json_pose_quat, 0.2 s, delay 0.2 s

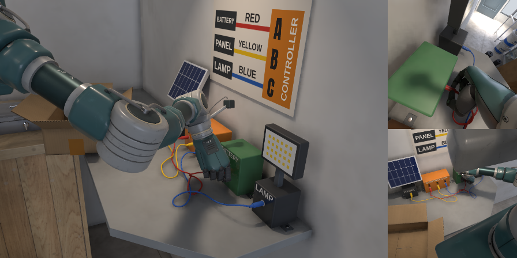R 553 -261 950, 30 22 -93, -8 -96 -26, 0, tips 17 36 106, 19 55 108, 6 45 63, -10 44 55, -22 42 51. Base. Camera 88 -869 1410, 48 79 -38, 86 -51 3
{"arm": {"position": [0.553, -0.261, 0.950], "rotation": [0.123, -0.980, 0.061, -0.145], "gripper": 0.000, "thumb": [0.017, 0.036, 0.106], "index": [0.019, 0.055, 0.108], "middle": [0.006, 0.045, 0.063], "ring": [-0.010, 0.044, 0.055], "little": [-0.022, 0.042, 0.051]}, "base": [0.000, 0.000, 0.000]}

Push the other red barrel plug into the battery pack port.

{"arm": {"position": [0.563, -0.263, 0.951], "rotation": [0.123, -0.980, 0.062, -0.146], "thumb": [0.022, 0.055, 0.094], "index": [0.023, 0.036, 0.094], "little": [-0.021, 0.041, 0.051]}}
